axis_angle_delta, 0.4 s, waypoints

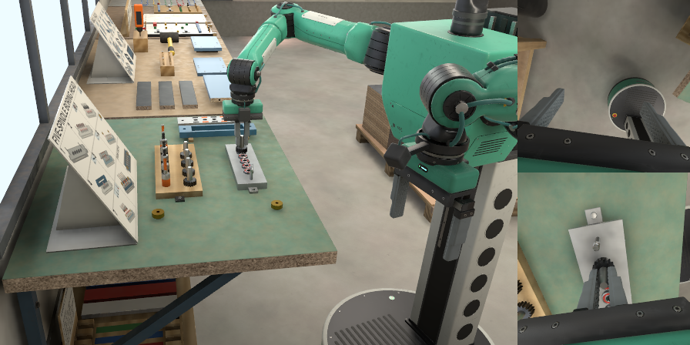R 453 -380 60, 0 0 -100, -97 24 0, 13. L 508 431 258, 0 0 -100, 0 -100 0, 110. Base. Camera 1015 911 675, -39 -80 -46, -91 42 4

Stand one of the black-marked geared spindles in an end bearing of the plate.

right position: 0.0 0.0 -0.3; rotation: 0.58 0.81 -0.13 0.1; gripper: 2.7
left position: 0.1 0.0 0.0
base: 0.0 0.0 0.0
